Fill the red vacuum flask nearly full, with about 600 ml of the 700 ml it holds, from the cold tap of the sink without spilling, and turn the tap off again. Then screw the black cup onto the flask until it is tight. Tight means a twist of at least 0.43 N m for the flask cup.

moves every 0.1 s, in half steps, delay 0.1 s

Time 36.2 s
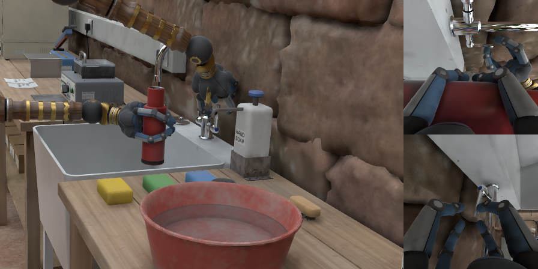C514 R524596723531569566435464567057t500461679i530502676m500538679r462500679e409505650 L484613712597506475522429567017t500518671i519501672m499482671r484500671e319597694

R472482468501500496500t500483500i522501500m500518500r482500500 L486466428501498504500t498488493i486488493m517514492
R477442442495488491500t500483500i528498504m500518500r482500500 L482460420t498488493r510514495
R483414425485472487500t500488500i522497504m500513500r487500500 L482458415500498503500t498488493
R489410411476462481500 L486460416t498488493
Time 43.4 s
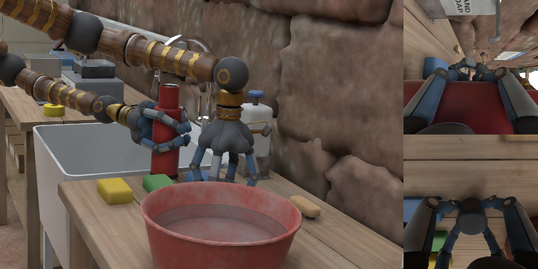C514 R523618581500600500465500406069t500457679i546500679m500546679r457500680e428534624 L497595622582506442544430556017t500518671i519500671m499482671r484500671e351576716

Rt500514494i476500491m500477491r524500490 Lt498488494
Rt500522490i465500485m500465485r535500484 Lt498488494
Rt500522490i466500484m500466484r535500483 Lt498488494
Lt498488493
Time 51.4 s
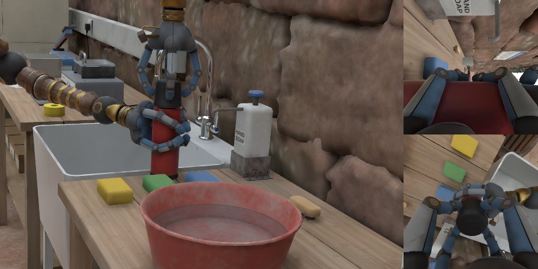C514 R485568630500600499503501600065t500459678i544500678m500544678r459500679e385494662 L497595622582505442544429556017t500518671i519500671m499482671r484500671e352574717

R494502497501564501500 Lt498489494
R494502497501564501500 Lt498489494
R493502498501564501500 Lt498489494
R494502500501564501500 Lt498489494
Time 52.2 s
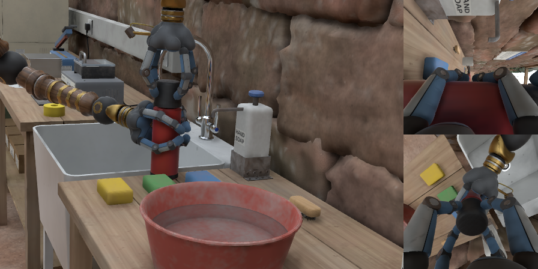C514 R485568630500600499585501552065t500459678i544501678m500544678r459500679e385492662 L497595622582505442544430556017t500518671i519500671m499482671r484500671e352574717

R494502500501564501500 Lt498489494
R494502500501564501500 Lt498489494
R494502500501562501500 Lt498489494
R496502499501556501500 Lt498489494
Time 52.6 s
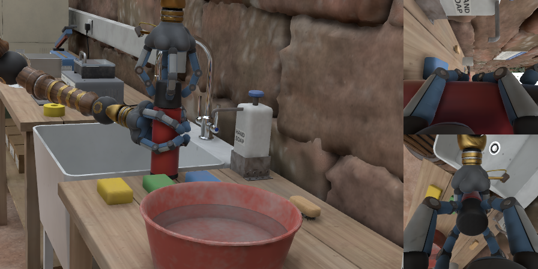C514 R484568631499600499600501506065t500459678i544501678m500545678r459501679e385491662 L497595622582505442544430556017t500518671i519500671m499482671r484500671e352574717

R496502499501542501500 Lt498489494
R496502499501522501500 Lt498489494
Lt498489494
Lt498489494
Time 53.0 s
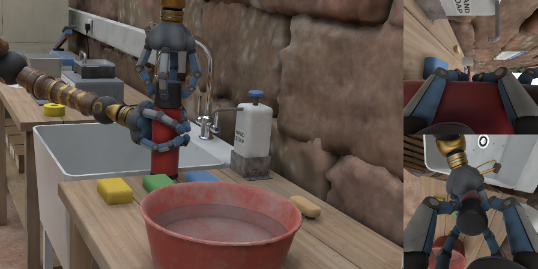C514 R484568631499600499599501486065t500459678i544501678m500545678r459501679e385491662 L497595622582505442544430556017t500518671i519500671m499482671r484500671e352574717

Lt498489494
Rt500513495i479503493m501479493r521499492 Lt498489494
Rt500502499i496500499m500496499r504500499 Lt498489494
Rt500499500i501500500m500501500r499500500 Lt498489494
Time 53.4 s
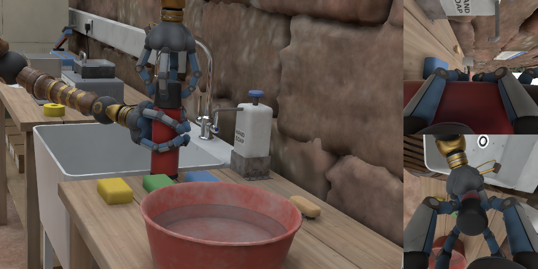C514 R484568631499600499599501486067t500459678i545501679m500545679r458501679e385491662 L497595622582505442544430556017t500518671i519500671m499482671r484500671e352574717

Rt500498500i501500500m500501500r499500500 Lt498489494
Rt500498500i501500500m500501500r499500500 Lt498489494
Rt500498500i502500500m500501500r498499500 Lt498489494i486489493
Rt500494500i506500500m500505500r492499500 Lt498489494
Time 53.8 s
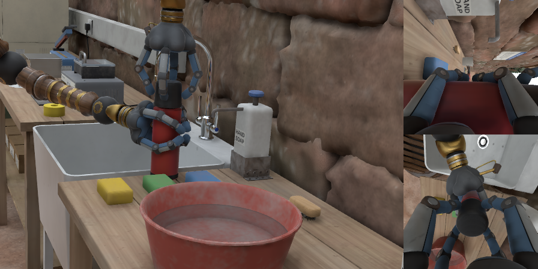C514 R484569631499600500599501486072t500456678i547501679m500548679r456501679e385491662 L497595622582505442544430556017t500518671i519500671m499482671r484500671e352574717

Rt500494501m501506500r491499500 Lt498489494
Rt500495501i503499500m501505500r494499500 Lt498489494
Rm500501500r498500500 Lt498489494
R497498497501484499500t500498500m500498500 Lt498489494
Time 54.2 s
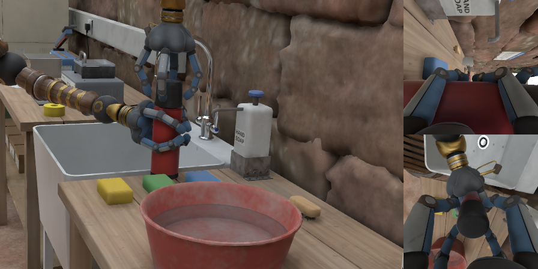C514 R484569631499600500599501486084t500450679i552500679m500554679r448500679e385491662 L497595622582505442544430556017t500518671i519501671m499482671r484500671e352575716

R499498496501448499500 Lt498489494
R500498497500418500500 Lt498488494
R500498497500408500500e509510497 Lt498488494
R499498496500408500500 Lt498488494
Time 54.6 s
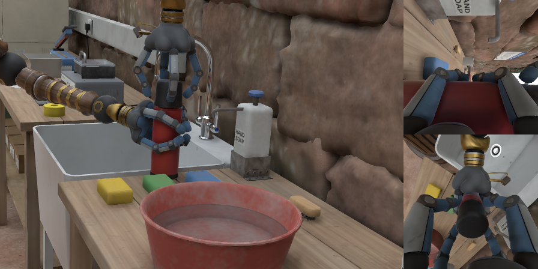C514 R484569631499600500592501540083t500449679i552500679m500552679r448500679e385491662 L497595622582506442544430556017t500518671i519501671m499482671r484500671e351576716

R499498496500406500500 Lt498488494m516515492
R500496497501406499500 Lt498488494
R500498497503408500500e510508496 Lt498488493
R499498499501408501500 Lt498488493e513484507
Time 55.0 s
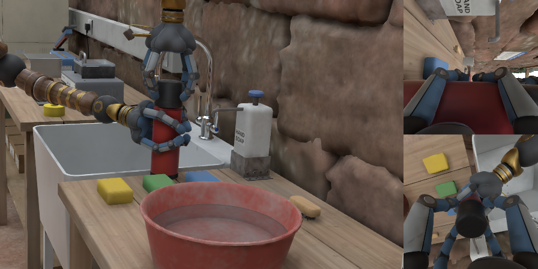C514 R485569630499600500542500591083t500449679i552500679m500552679r448500679e386492662 L497595622582505442544430556017t500518672i519501671m499482671r484500671e351575716

R500500500500408500500 Lt498488493e508492503
R500500500501408499500 Lt498488493e504504499
R499496499501406499500 Lt498488494e504504499
R497496500500406500500 Lt498488494e501504496
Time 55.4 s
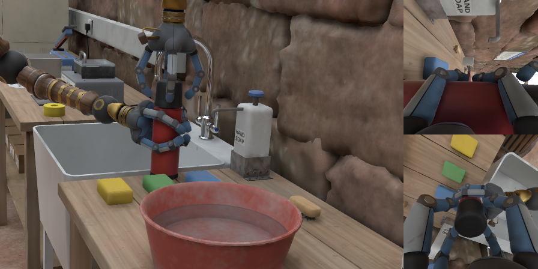C514 R485569631499600500471500596083t500449679i552500679m500552679r448500679e386493662 L497595622582505442544430556017t500518671i519501671m499482671r484500671e352573718

R497498500500408500500 Lt498488494e503506494
R499500499500408500500 Lt498488493e502506493
R499500499500408500500 Lt498488493i486489494e503504494
R497498500503422500500 Lt498488493
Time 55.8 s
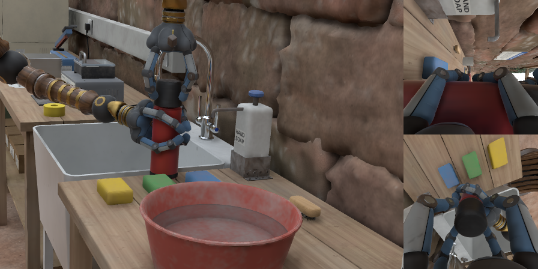C514 R485569631499600499415499553083t500449679i552500679m500552679r448500679e386494662 L497595622582506442544430556017t500518671i519501671m499482671r484500671e352574717

R497496500503460500500 Lt498488493
R497498497500490500500 Lt498488494
Lt498488493i485488492
Lt498488493
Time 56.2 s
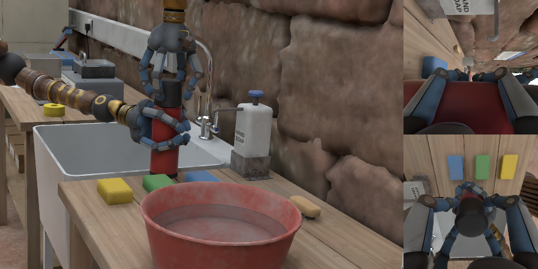C514 R485569631499600500407499536083t500449679i552500679m500552679r448500679e386494662 L497594622582506442544430556017t500518671i519500672m499482671r484500671e351575717

Rt500505500i495500500m500496500r505500500 Lt498488493
Rm500495500 Lt498488493i486489493
Rt500505500i495500500m500495500r505500500 Lt498489494
Rt500505500i495500500m500495500r505500500 Lt498489494
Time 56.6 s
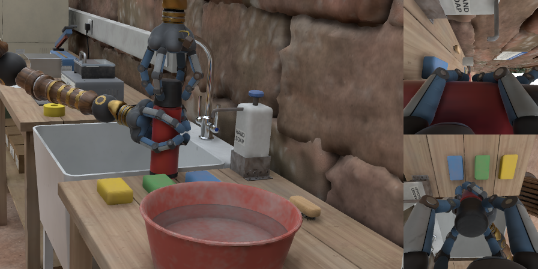C514 R485569631499600500407499536074t500454679i548500679m500547679r453500679e386494662 L497594622582506442544430556017t500518671i519500671m499482671r484500671e351575717

Rt500505500i500501500m500495500r505500500 Lt498488494
Rt500500499m500495500r505500500 Lt498488493
R499502499t500499500i501500500m499500500r505500500 Lt498488493
R499504499r505500500 Lt498488493
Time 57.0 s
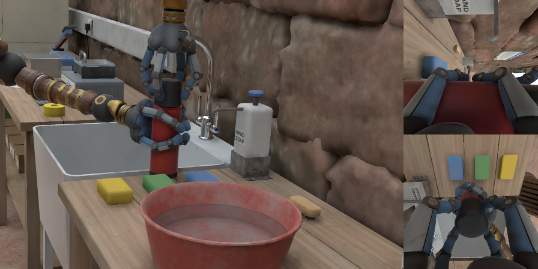C514 R485569631499600500407499536070t500455679i548500679m501545679r458500679e386494662 L497594622582505442544430556017t500518671i519500671m499482671r484500671e351575717

R499504499t500502500i496500499m499496499r503500499 Lt498488494
Rt500511496i482500494m500482494r515500494 Lt498488494
R497502497t500520492i470500488m500470488r527500487 Lt498488493m516516491
Rt500523490i464500485m500465484r532500484 Lt498488493
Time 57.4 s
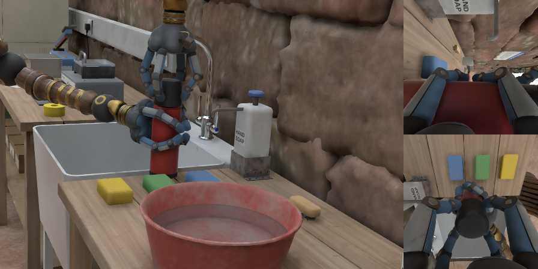C514 R485570631499600500407499536066t500457678i547500678m500543679r461500678e386494662 L497594622582505442544430556017t500518671i519500671m499482671r484500671e351575717

R497502497m500466484 Lt498488493
Lt498488494
Lt498488494
R499502499 Lt498488494
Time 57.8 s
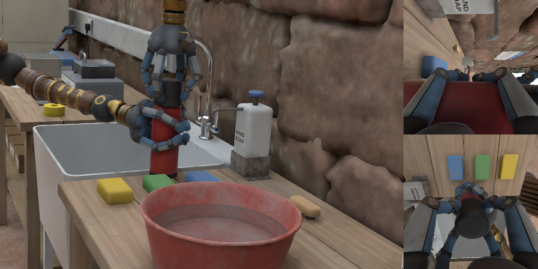C514 R485570631499600500407499536065t500457678i547501678m500543678r461500678e386494662 L497594621582505442544430556017t500518672i519500671m499482671r484500671e351575716

R499504499501508499500 Lt498488493
R497504497501530499500 Lt498488493
R499502496499550499500 Lt500491496i483500491m501517491r515500491
R499502496499560499500
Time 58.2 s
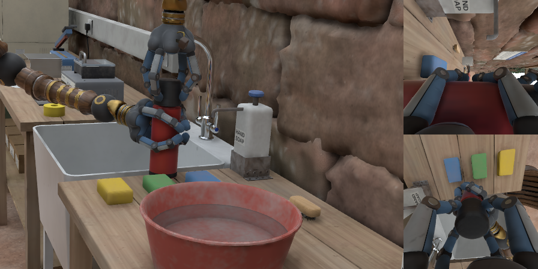C514 R485570631499600499417499555065t500457678i547500678m500543678r462500678e386494662 L496594621581505442544430556017t500518672i518501671m498482671r485499670e351575716

R499504499501564499500
R499504499501564499500 Li485497493m503516492r511504495
R497502497500564500500
R497502497500564500500
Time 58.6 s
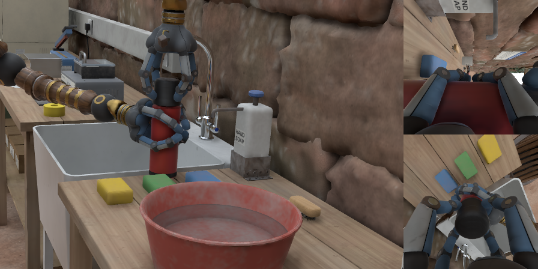C514 R485569631499600499452500588065t500457678i547500678m500542678r462500678e386493662 L496593621581505442544430556016t500518672i516503669m497482670r486496668e351575717

R496502499500566500500
R496502499500566500500
R496502499500564500500
R496502499500560500500
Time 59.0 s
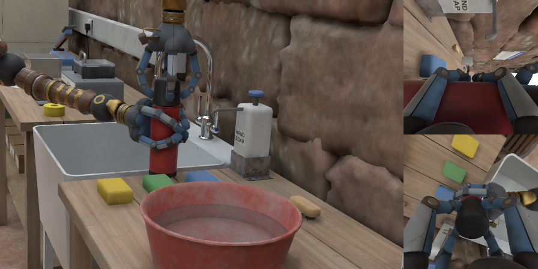C514 R485569630499600499500501600065t500457678i547500678m500542678r462500678e386492662 L496593621581505442544430557016t500518672i516503669m497482670r486496669e351575717

R494502500500554500500
R494502500501548501500
R496502501501540501500
R496504501501534501500t500522491i465502485r529499487
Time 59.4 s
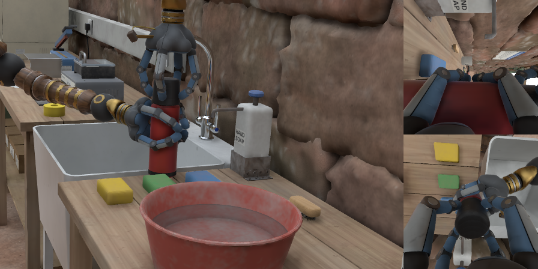C514 R485569630499600499535501594065t500457678i548498679m502542678r463501677e386491662 L495593621581504442544431557016t500518672i516503670m497482670r487496669e350575717

R496506501503526500500i465504485m497468485r528499487
R497506503501520499500i464503485m497468485r529499486
R497504503501520499500
R499506504503520500500
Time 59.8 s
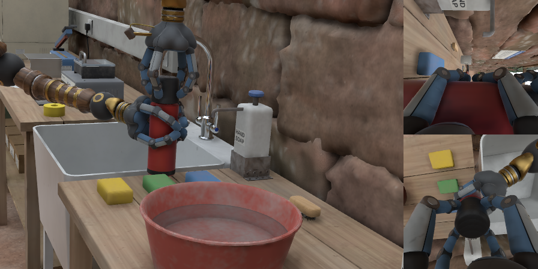C514 R485568630499600498549502587065t500455678i549496679m504540678r464501677e385491662 L495591620581504441545431557016t500518672i516503670m497482670r487496668e350576717

R499506504504514499500
R499506504504510499500
R500506506503510497500
R500506506503510497500
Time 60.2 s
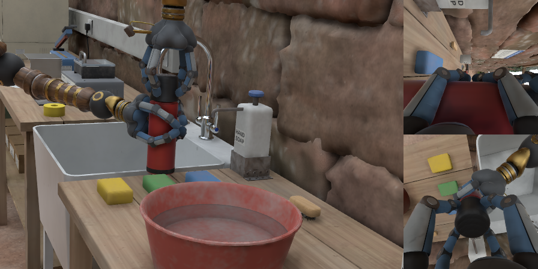C514 R485567629498600498554503584065t500455678i549494679m505540678r464501677e386490662 L494590620580504440545431557016t500518672i516503670m497483670r487496668e350575717

R498504507504510499500
R499504504506510497500 L521534513508494503500
R499504504504510496500 L521536513
R497504506503512497500
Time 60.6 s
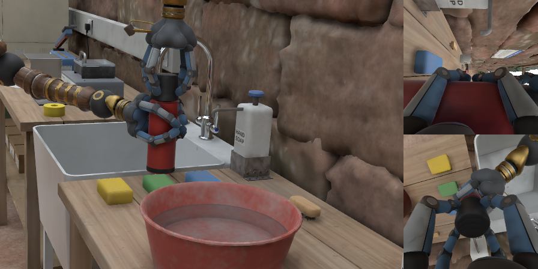C514 R485566629498600498557502582065t500455678i549494679m505540678r464501677e386490662 L494590620580504440546431557016t500518672i516504670m497483670r487496668e350576717

R498504507504512499500
R500502506504510499500
R499502504503510497500
R499502504503512497500 L520536512
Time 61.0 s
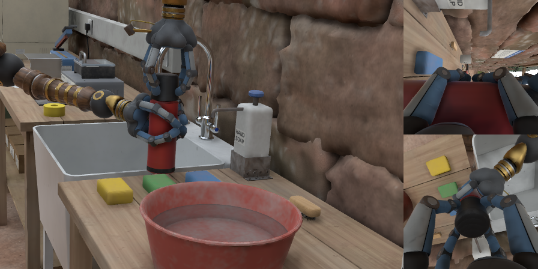C514 R485566630498600498560503580065t500455678i549495679m505540678r464501677e386490662 L494590621580504440546431556016t500518672i516504669m497483670r487496668e350576717

R497502506504512499500
R497502506504510499500
R497502503503510497500
R497502503503512497500
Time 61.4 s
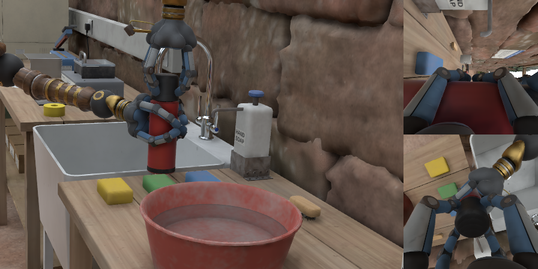C514 R485567630498600499564502577065t500455678i549495679m505540678r464501677e386490662 L495590621580504440545431556016t500518672i516504669m497483670r487496668e349576717

R497502506503512497500
R497502506503512500500
R497500506503516500500
R499502504503518497500
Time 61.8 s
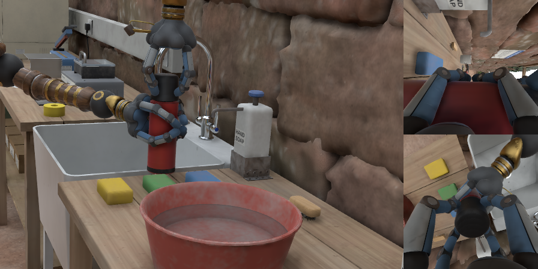C514 R485567630498600498568503573065t500455678i549494679m506540678r464502677e386489662 L494590621580504440545431557016t500518672i516504669m497483670r487496668e349576717

R497502506503516497500
R497498497500496500500 L496492496503500503500
hold
hold
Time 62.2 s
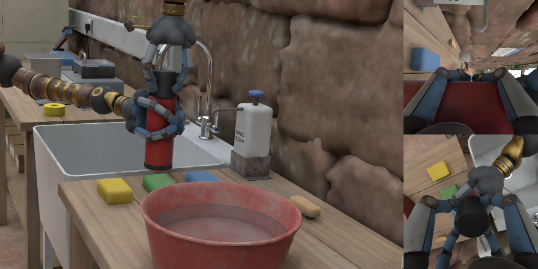C514 R484564629497600497567504574065t500456677i549496679m505541678r465501676e386488662 L493587619579503438550438561015t500517672i516505669m498483670r487494668e349576717

hold
Ri463504484m495467483
R499502499t500512496i480503494m497483494r514499494 Le504500493
Rt500501500i500501500m500501501r500501500 Le502506490
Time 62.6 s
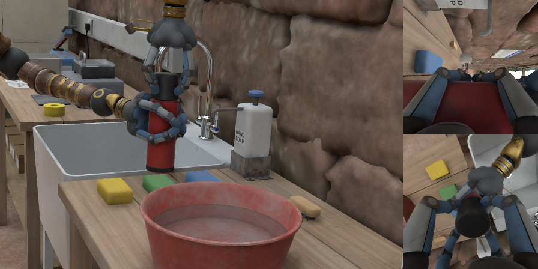C514 R485566629497600498567503574065t500455678i550495679m505540678r465501677e386489662 L494589621580504440547432556015t500517672i515505669m497483670r487495668e353571722

Rt500500499i501501500m500502501r499501500 Le500508489
R499504499t500500499i501502500m499502500r499501500 Le500508489
Rt500499499i501502500m499503500r498501500 Le502508487
Rt500499500i501501500m500503500r497500500 Le499512484
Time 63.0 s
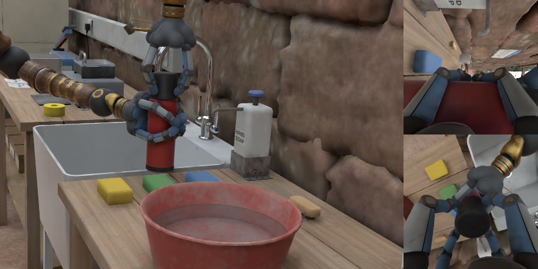C514 R484566629498600498568503573070t500452678i553495679m505543678r463502677e386489662 L494589621580504440546432557015t500517672i515505669m497483670r487495669e353570722

Rt500492500i507503499m498512500r485499501 Le493518481
Rt500484501i512504500m497517501r479499502 Le491522479
Rt500482501m496516501r480499502 Le488526476
Rt500492501i505502500m497510500 Le482532473
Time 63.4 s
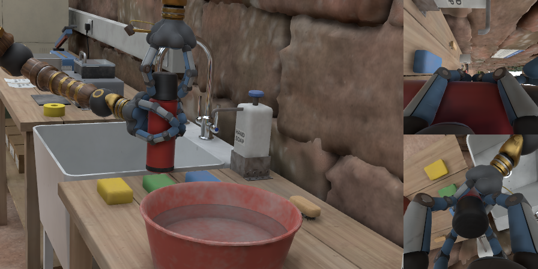C514 R485567630498600498568503573101t500437679i563499679m502558679r444501679e386489662 L494589620580504440546431556015t500517672i515505669m497483671r487495669e355567724

Rt500501500i500501500r494499500 Le479536470
Le478538468
R497490497 Le477540467
R499476499i499500500 Le477540467
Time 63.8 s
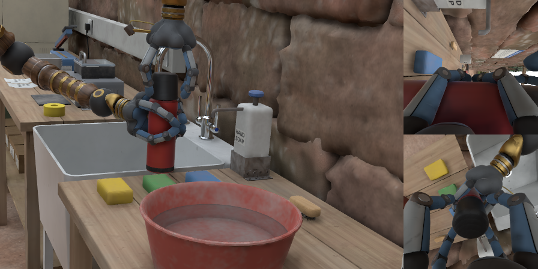C514 R485566630498600498568502573105t500437679i563500679m501562679r438500679e386489662 L494589620580504440546431556015t500517672i515505669m497483671r487495669e356567724

R499460499 Le475540468
R499446499 Le475540468
R499440499 Le475540468
R499442499m499500500 Le475540468
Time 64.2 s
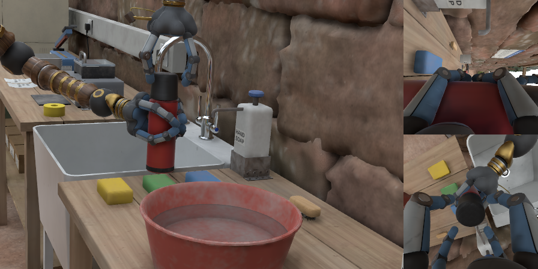C514 R485555630498600498568502573105t500438679i563500679m501562679r438500679e386483662 L494589620580504440546431556015t500517672i515505669m497483671r487495669e356567724

R499448499 Le477540467
R500458497 Le477540467
R500468497 Le477540467
R497476497 Le475540468
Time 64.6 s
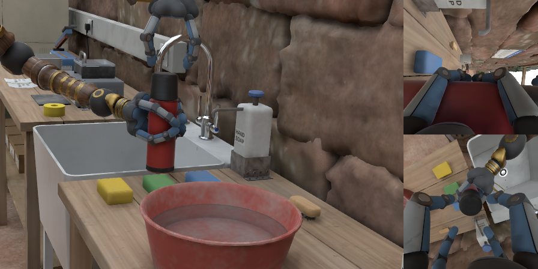C514 R485546630498600498568502573105t500438679i563500679m500562679r438500679e386478661 L494589620580504440546431556015t500517672i515505669m497483671r487495669e356567724

R497484497 Le475540468
Le475540468
Li488495494r511505494e475540468
Le475540468
